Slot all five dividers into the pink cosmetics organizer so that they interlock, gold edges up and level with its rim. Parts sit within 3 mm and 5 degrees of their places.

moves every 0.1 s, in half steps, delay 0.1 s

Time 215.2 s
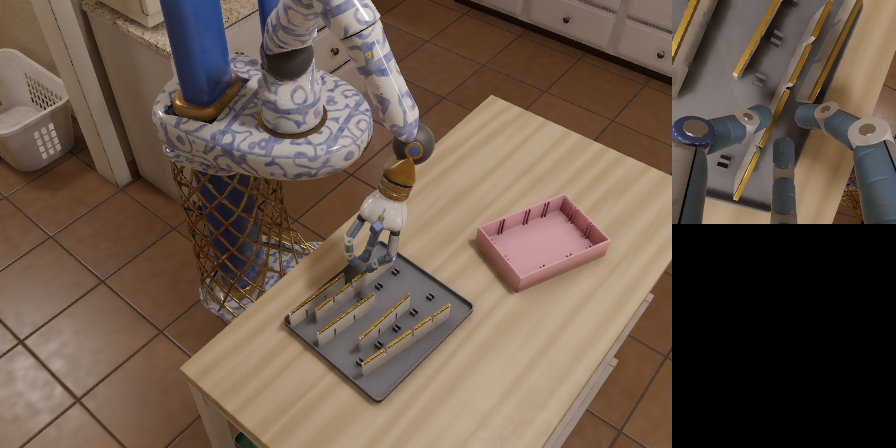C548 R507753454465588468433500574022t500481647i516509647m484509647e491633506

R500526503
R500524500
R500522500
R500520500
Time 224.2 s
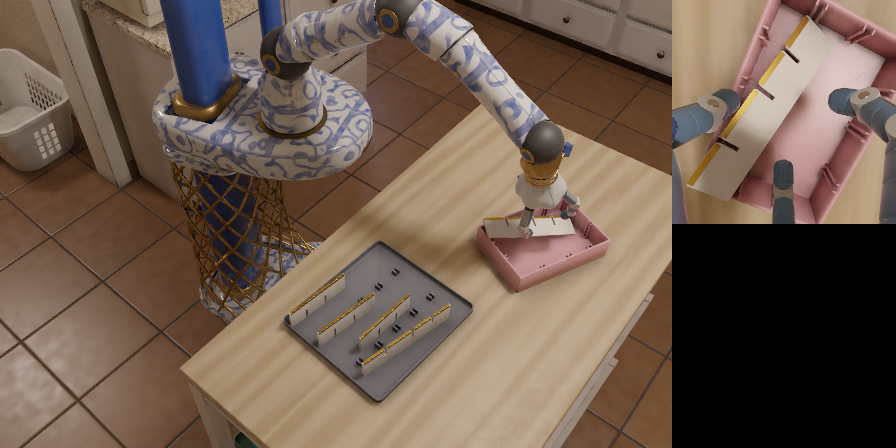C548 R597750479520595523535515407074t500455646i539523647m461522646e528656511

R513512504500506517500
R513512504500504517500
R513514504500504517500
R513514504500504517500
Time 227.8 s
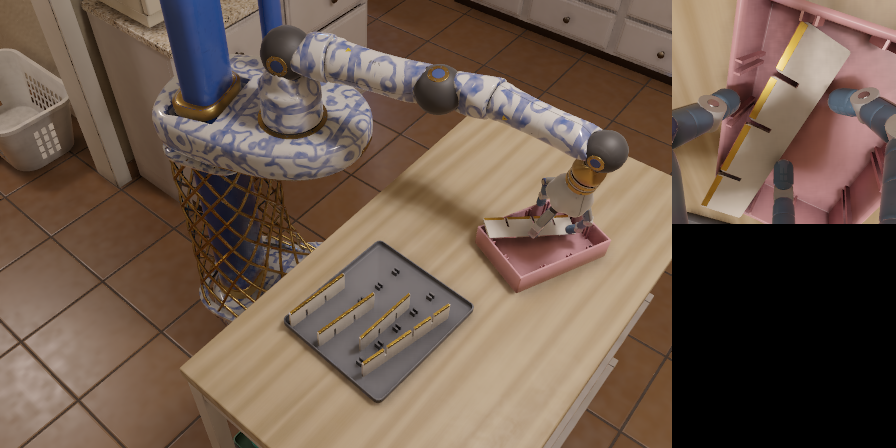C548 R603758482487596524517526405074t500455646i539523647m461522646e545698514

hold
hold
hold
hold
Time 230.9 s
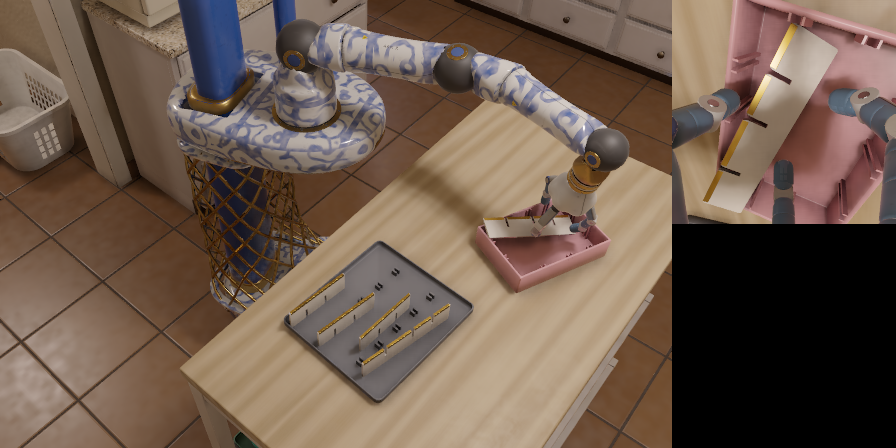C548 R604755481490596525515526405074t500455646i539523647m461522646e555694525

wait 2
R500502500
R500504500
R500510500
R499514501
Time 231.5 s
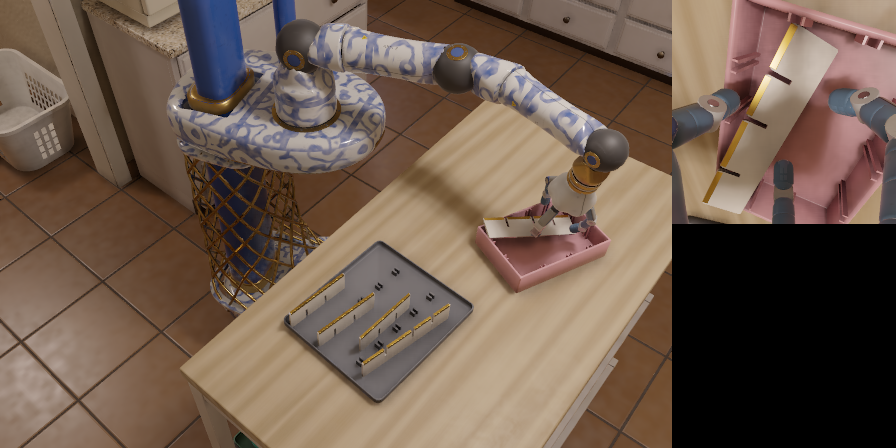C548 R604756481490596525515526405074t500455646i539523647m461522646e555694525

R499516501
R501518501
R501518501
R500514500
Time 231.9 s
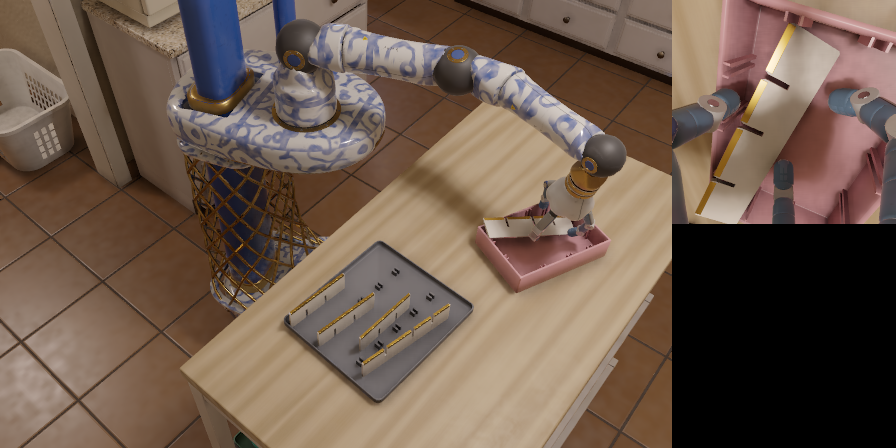C548 R604760481490596525515526405074t500455646i539523647m461522646e555696526

R500510500
R500508500
hold
hold
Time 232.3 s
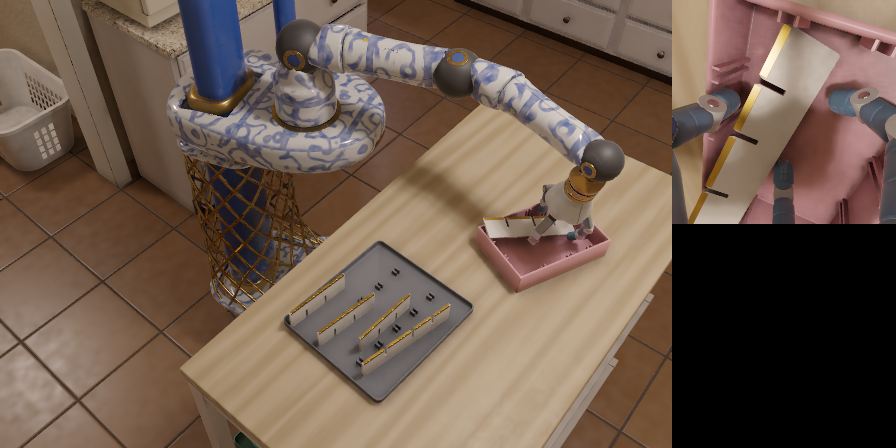C548 R604762481490596525515526405074t500455646i539523647m461522646e555697525

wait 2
R500502500
R500504500
R500506500
R500508500499498501500
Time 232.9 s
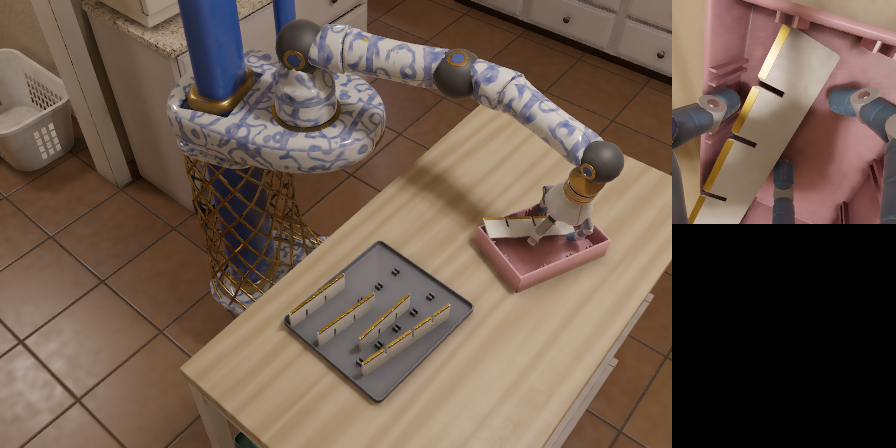C548 R604763481490596525515526405074t500455646i539523647m461522646e555697525

R499508501
hold
R501502501
hold
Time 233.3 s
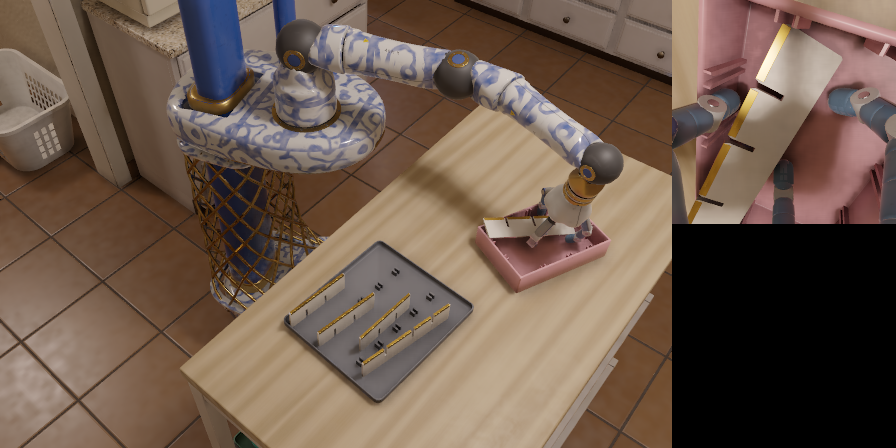C548 R604764481489596524515526405074t500455646i539523647m461522646e556698526

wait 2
Rt500505500i495497500m505498500
Rt500511500i490494500m510495500
Rt500512500i490494500m510494500
Rt500502500i498499500m501499500
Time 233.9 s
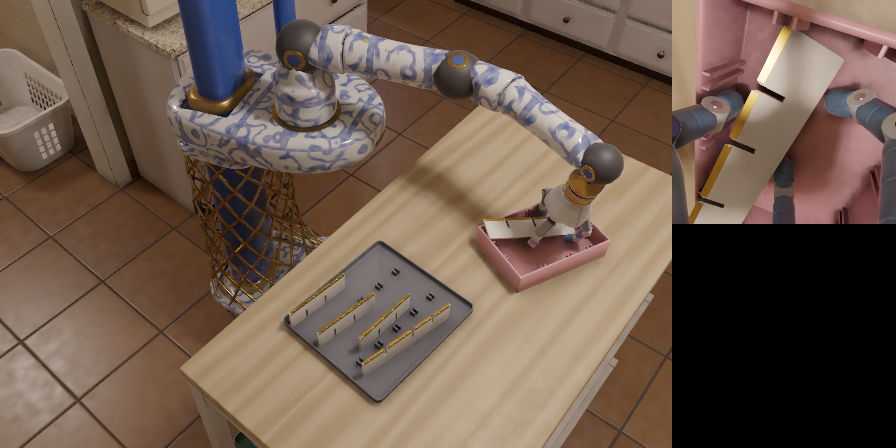C548 R604765481489596524515526405061t500461647i533519647m467520646e556698526

Rt500503499i497497499m502497499
Rt500506498i493494497m506495498
Rt500508498m508494498
R499500501t500510498i491493498m508494498
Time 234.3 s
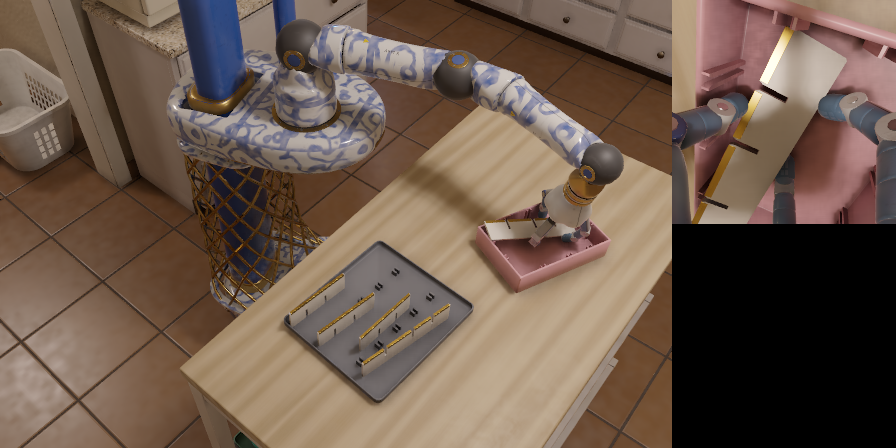C548 R604765481489596524515526405057t500462647i530519646m470518646e556698526

Rt500510498m505496499
R499500501i493492498m502497499
Rt500509498i495491498
hold
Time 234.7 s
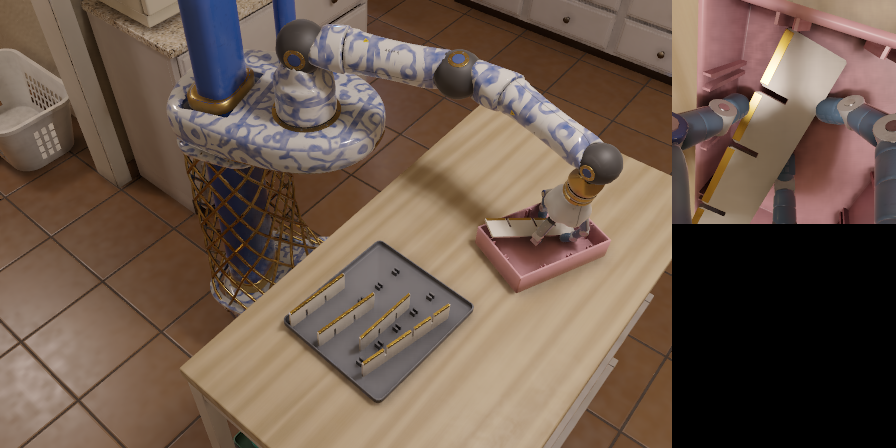C548 R604765482489596524515526405053t500463647i529519646m473516645e556698526

hold
Ri496490498m501496500
hold
hold
hold
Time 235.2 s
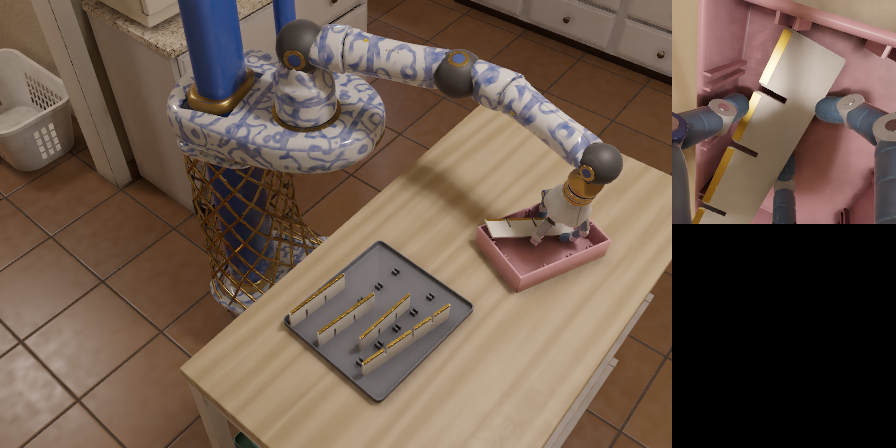C548 R604765482489596524515526405053t500462647i529518646m473516646e556698526

R499496499
R500492497
R499490496
R497486497500500497500
R499484499m500497500
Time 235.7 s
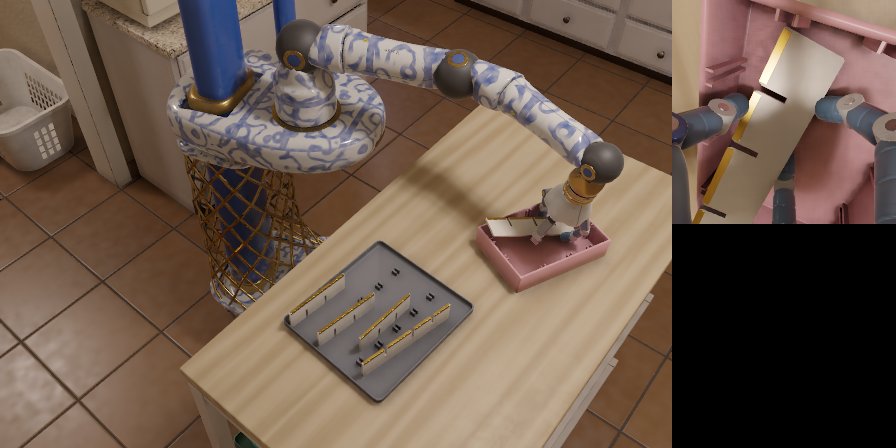C548 R604763481490596524515526405053t500462647i529518646m473516646e556696526

R500484500499496496500
R497486500500494492500
R497484506499494487500
R497486508497492486500
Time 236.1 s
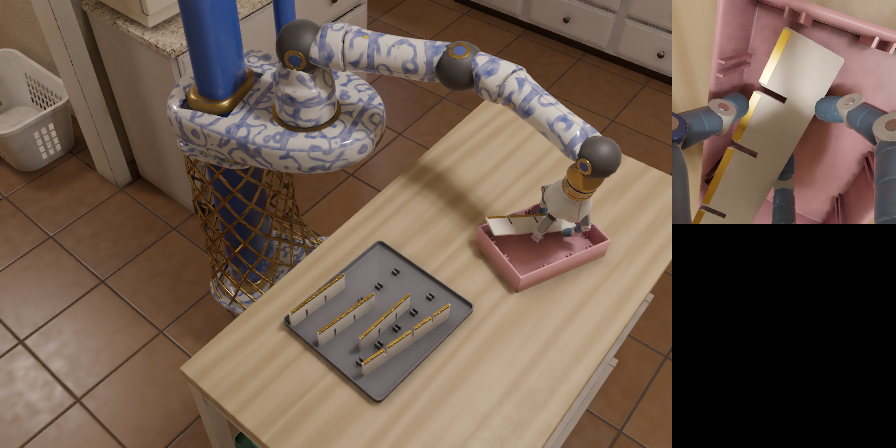C548 R603760481494597524519525405053t500462647i529518646m473516646e557693531

R496486510499490487500e509486538
R496486507499490487500m499496499
R496486507497492486500
R494486508497492486500
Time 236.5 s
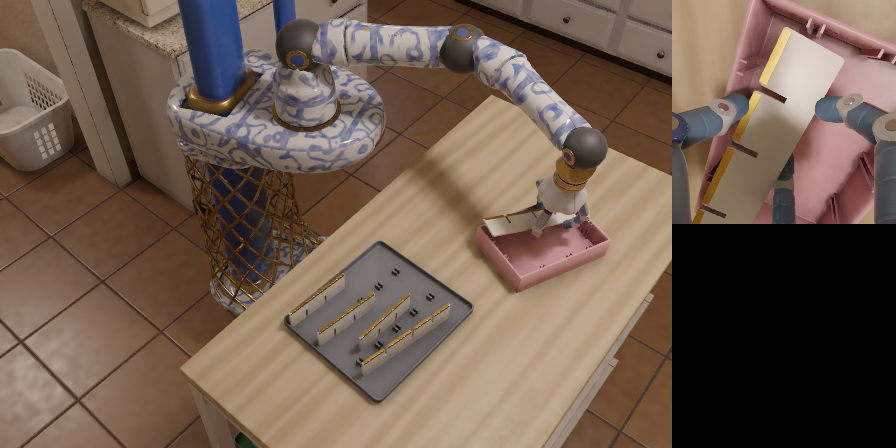C548 R603757483504597522528521406053t500462647i529518646m472515646e559689540

R496486507499492487500
R497486508499492487500
R494490511499492490500
R493492515499494493500
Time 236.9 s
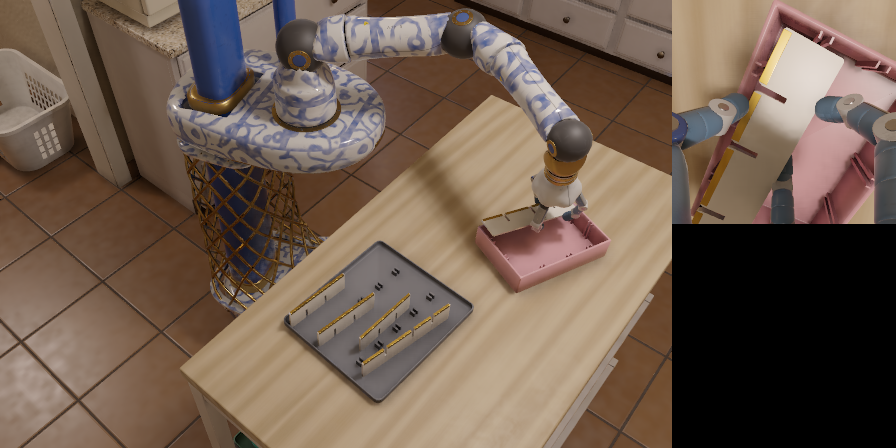C548 R602754485513597522536516408053t500462647i529518646m472514645e559684545

R491496517
R490500518500498497500
R491502517
R493502515
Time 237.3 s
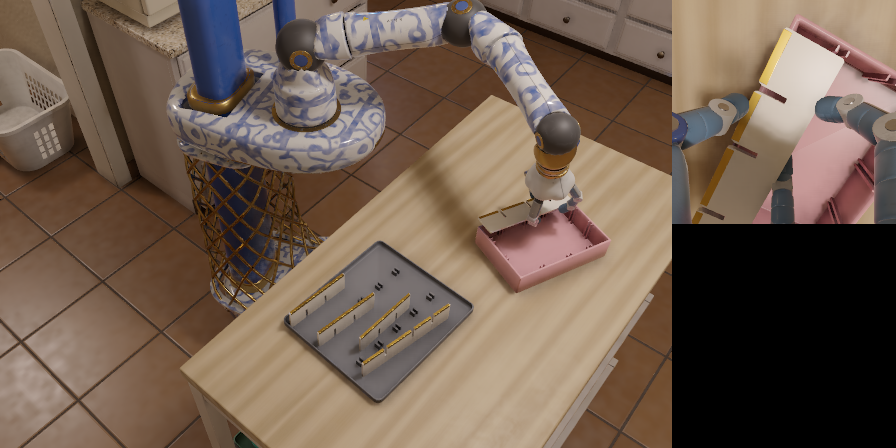C548 R600754489516596522539514409053t500462647i529518646m472514645e560682550

R494500511
R497500508t500510497m500498500
hold
hold
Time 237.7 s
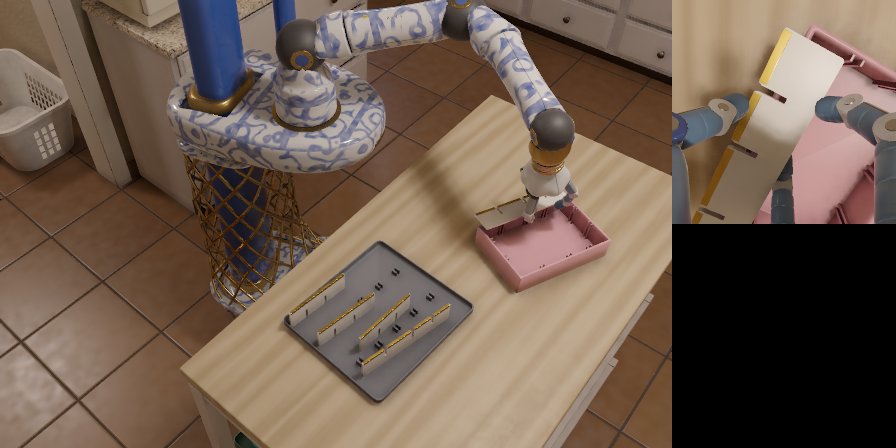C548 R600754491516596522539514409053t500462647i529518646m472514645e560682552

hold
hold
R499502499501502499500
R499506499503502497500
R499506499503500497500
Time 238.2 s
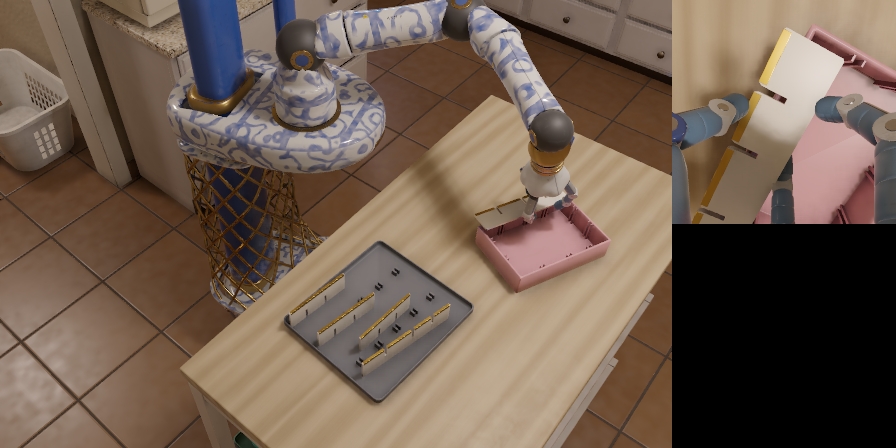C548 R599755491517596523538515409053t500462646i529518646m472515646e560682552

R499508501503500497500
R499512501503500497500e501510499
R500512500
R500508500
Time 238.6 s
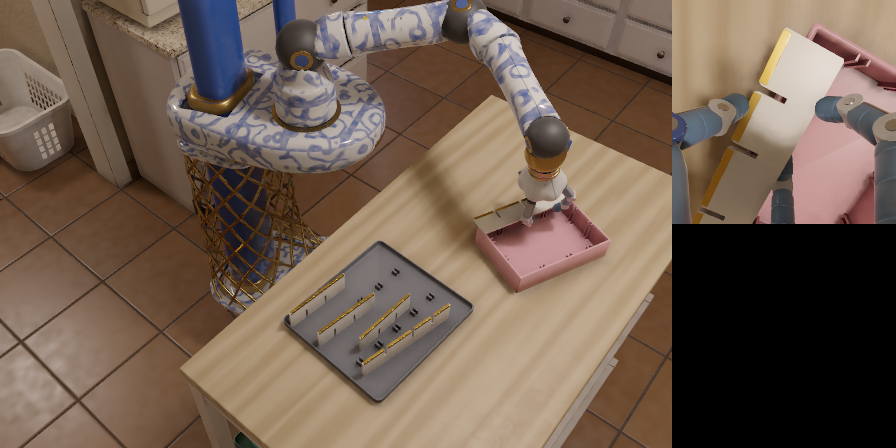C548 R599757491518595524539516409053t500462646i529518646m472515646e560683551

R499504501
R500504500
R500502500
hold
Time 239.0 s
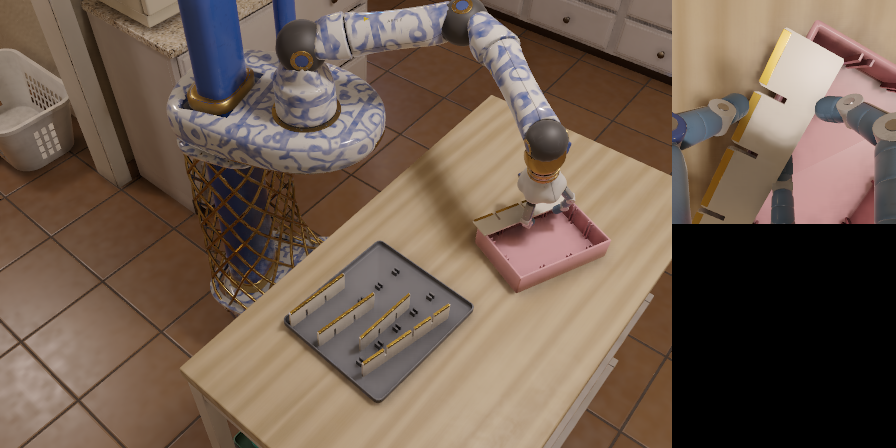C548 R599758491518595524539516409053t500462646i529518646m472515646e560684551

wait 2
Rt500505499i498495499m500499500
Rt500499500i499500500m501500500
Ri501500500m499500500
Rt500499500i502501500m498501500
Rt500499500m497501500
Rt500498500i503501500m497502500
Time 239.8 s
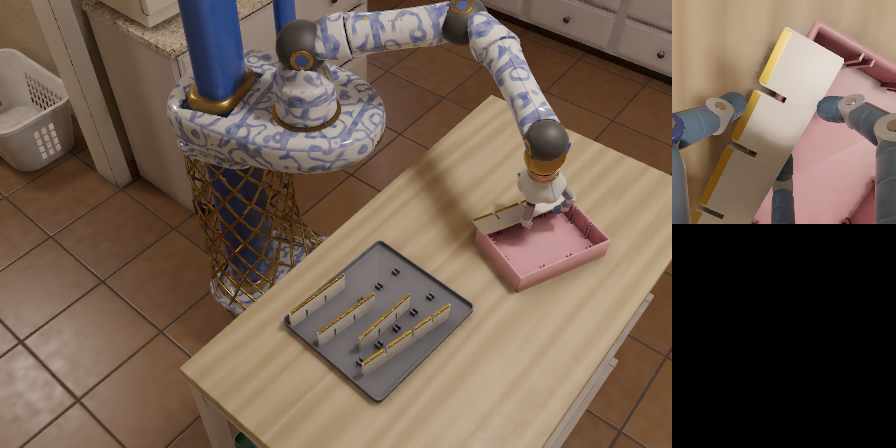C548 R599758491518595524539516409057t500460647i531519646m471515646e560684551

Rt500491500i509504500m490506501
Rt500489500i512506500m487508501
Rt500493500
Rm494504500
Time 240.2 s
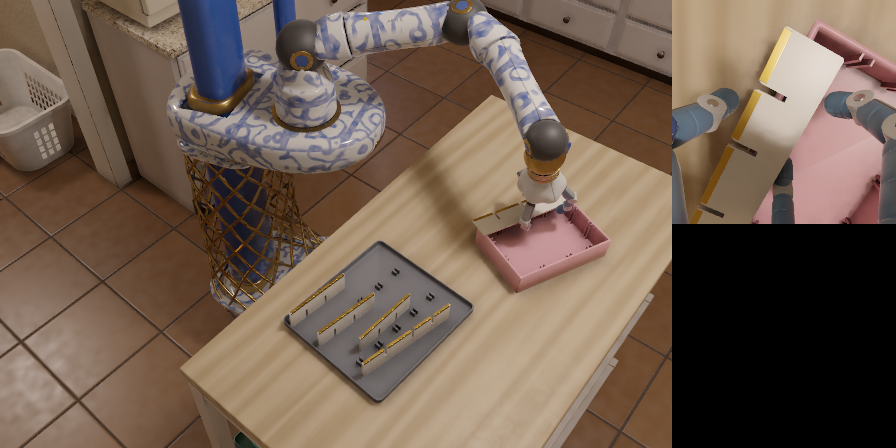C548 R599758491518595524539516409078t500450647i540524646m460522647e560684551

Rm498502500
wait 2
R501500499
R501498496
R501496496
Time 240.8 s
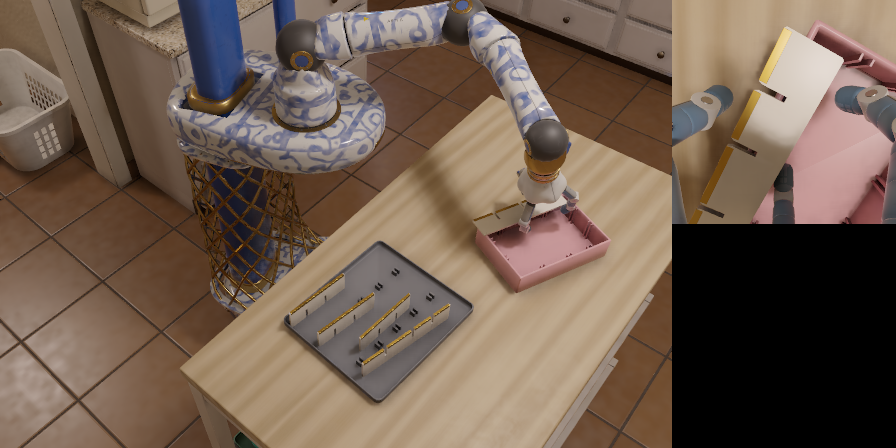C548 R600758491518595524539516409084t500450647i543525646m457524647e560684551

R501488496
R501480496
R501476496
R500472497
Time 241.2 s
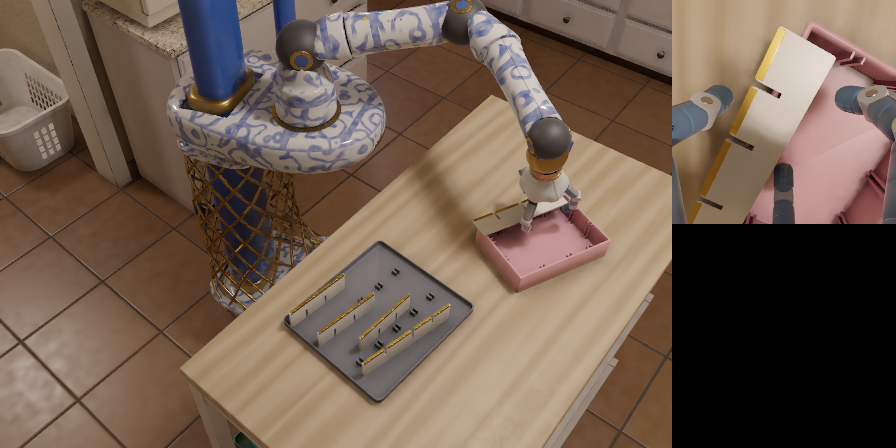C548 R600755490518595524539516409084t500450647i543525646m457524647e559682550

R500476500
R500484500
R500492500
hold
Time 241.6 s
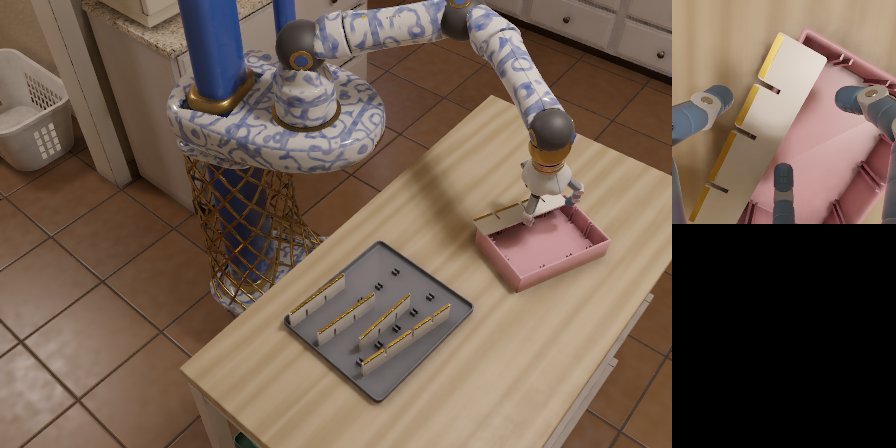C548 R600751490518595524539516409084t500450647i543525646m457524647e559680550

hold
R497498500499502499500t500503500i498498500m503499500
R496498501493502498500t500508500i493495500m507496500e502502523
R494500506485502495500t500512500i490494500m510494500
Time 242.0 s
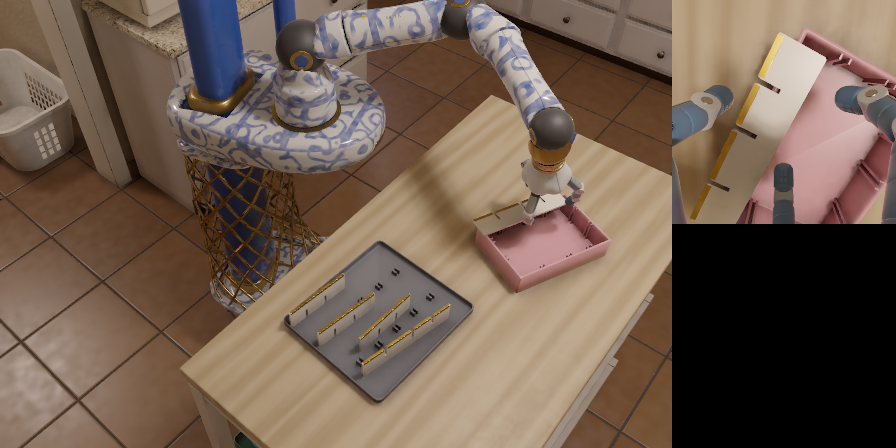C548 R600751490519595523538514409081t500451647i542525646m458524647e559680552

R491500508477502494500t500512500i490494500m510494500
R487498510472502494500t500512500i490494500m511494500
R484500510468502495500t500512500i490494500m511494500
R483500511466502494500t500512500i490494500m511494500e491512586
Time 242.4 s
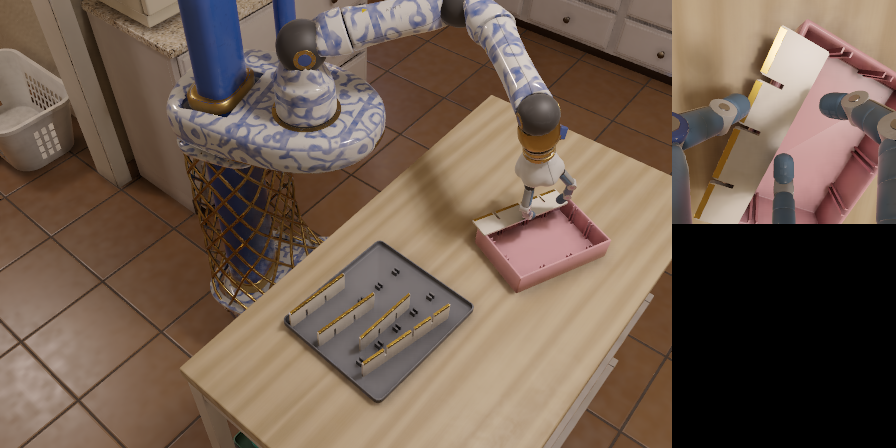C548 R597751491523597505537496407052t500467647i530517646m471517647e559679567

R484500512465504492500t500511500i490495500m510494500
R484500512465504492500t500506500i496498500m505497500
R483500511465504492500t500503500i496498500m504498500
R484502510465504492500t500502499i498499499m503498498
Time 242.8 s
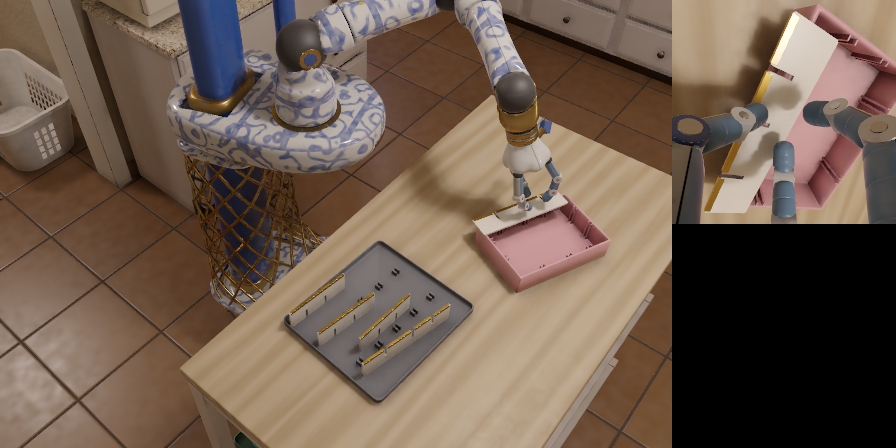C548 R594751493529594479534470411029t500479647i521512646m481511647e555683586

R484502512465504492500t500506497i493496497m508496496e473544579
R483502511465504492500t500501500i500500501m501500500e469552577
R484502510465502492500t500502499i497498499m503498499e465552573
R484504510465502492500t500505498i493496497m507496497e462562567
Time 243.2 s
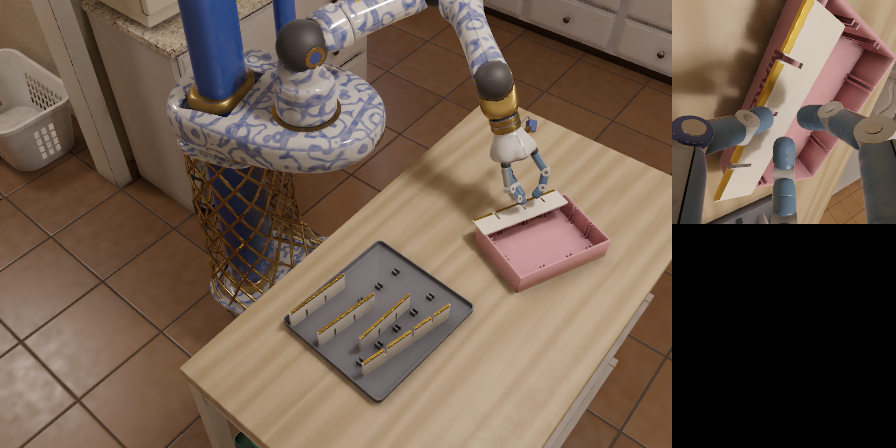C548 R590751494533583455529446421022t500482646i518510646m485509645e549693603

R483504511466504491500t500498501i500500501m497501501
R483502511466504491500
R483502511466504491500
R483504511466504491500
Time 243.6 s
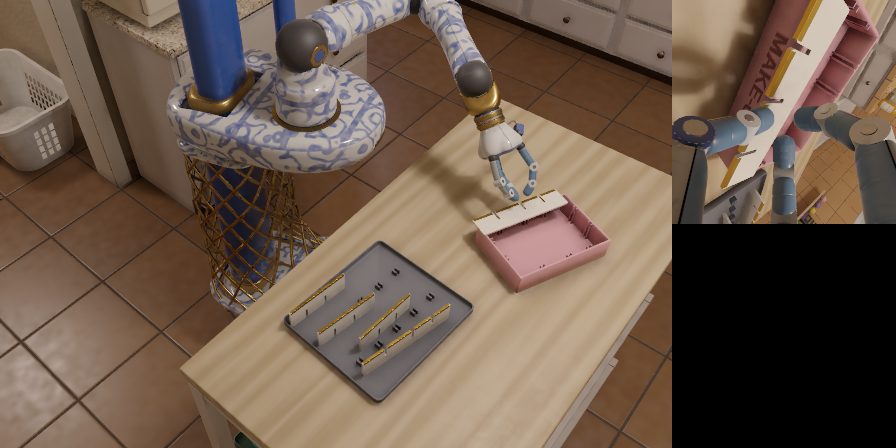C548 R587751496536566435524425438022t500481646i517510646m484509646e539707616

R484504510466504491500
R484506510466504491500
R484508507468504492500
R487512507472502491500e454546519
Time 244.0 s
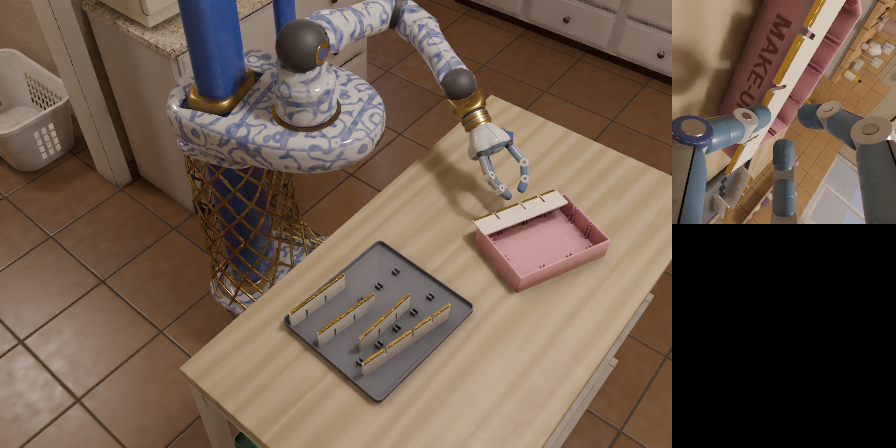C548 R583751497538545419517411458025t500480647i518510647m482510646e527722624

R490518504479502493500e469528514
R493524504486502497500e480520505
R496526501e490514501
R497520500
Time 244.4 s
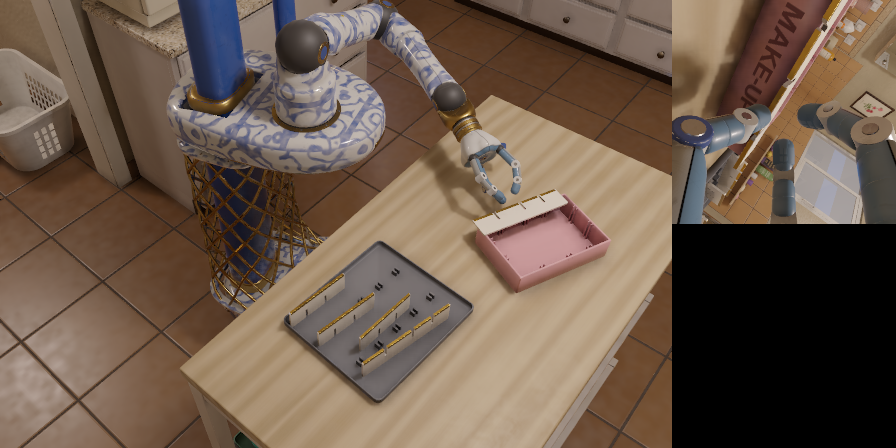C548 R581755498538532413513405471025t500480647i518510647m482510646e522728625

R500512500500500500500
hold
R500502500
hold
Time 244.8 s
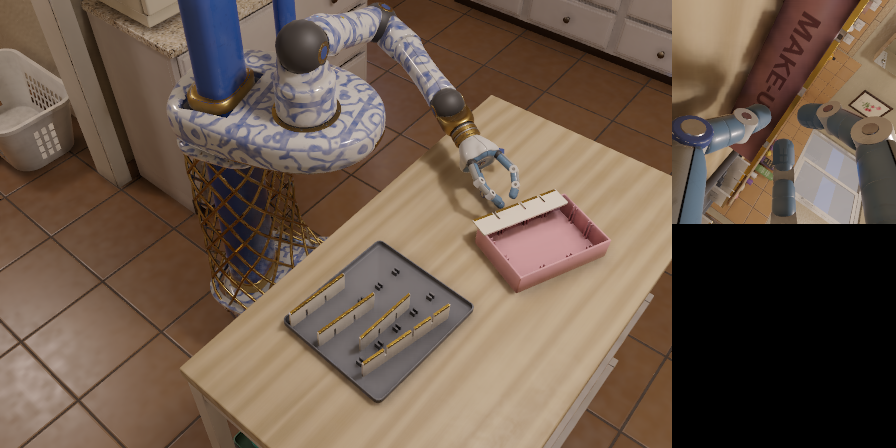C548 R581757498538531413513405471025t500480647i518510647m482510646e521729625

hold
R501498499
R501498496
R503500494
R503500492
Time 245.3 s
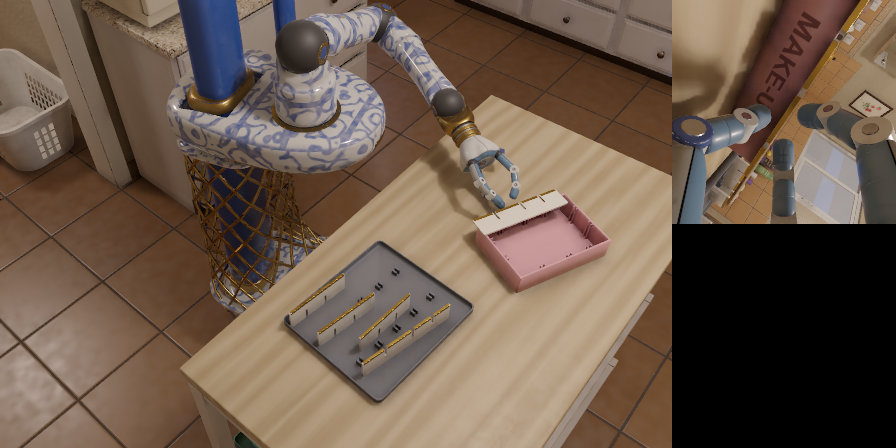C548 R582757498538532413513405471025t500480647i518510647m482510646e522729625

R504500490500498500500
R504498487
R506498486
R506498486
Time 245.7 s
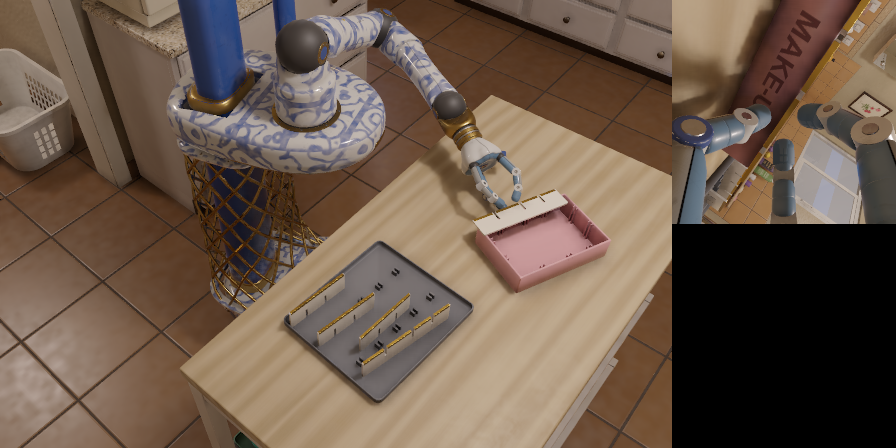C548 R582757495539531413513405471025t500480647i518510647m482510646e523732623

R506500489
R504500490500498500500
hold
R501498496e506494497
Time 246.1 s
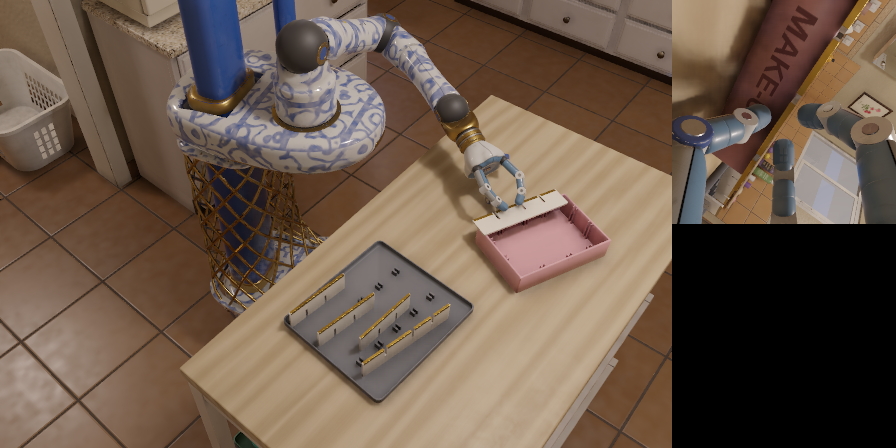C548 R584757493540532414514405471025t500480647i518510647m482510646e524735621

hold
hold
hold
R500496500t500503500i497498500m502499500
